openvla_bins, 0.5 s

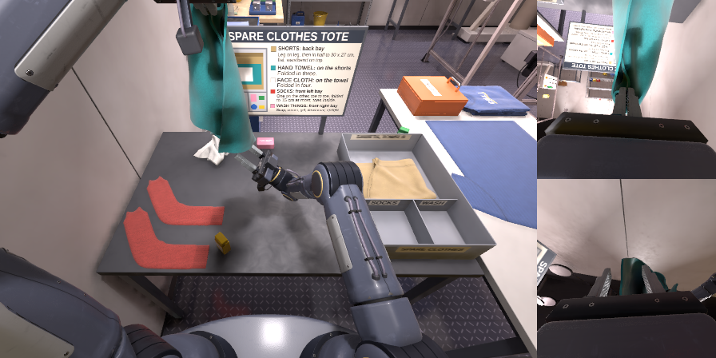R -83 -90 756, -76 -56 -33, -26 73 -64, 55. L -100 -287 394, 0 -29 96, -100 0 0, 3. Base. Head 0 49. Camera 784, 0 -66 -75

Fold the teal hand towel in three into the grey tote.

113 116 122 129 128 129 128 128 128 128 128 128 128 2 128 128 128 128 128
